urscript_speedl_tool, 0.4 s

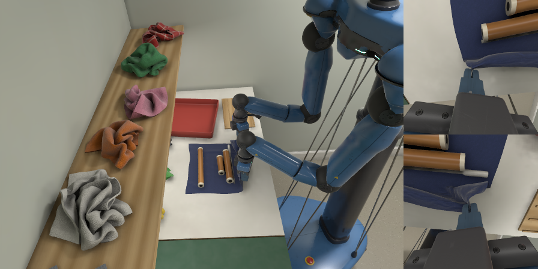R 109 1012 1052, 0 100 0, -31 0 95, 2. L 107 1013 807, 0 100 0, 33 0 94, 2. Base. Camera 1855, -5 68 73, 100 8 0

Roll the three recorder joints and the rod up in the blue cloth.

speedl(in_tool([-0.082, -0.026, 0.043, 0.00, 0.00, 0.52]), a=5) # right
rq_move(255) # right
speedl(in_tool([-0.082, 0.024, 0.043, 0.01, -0.02, -0.53]), a=5) # left
rq_move(241) # left
set_base([0.000, 0.000, 0.000])
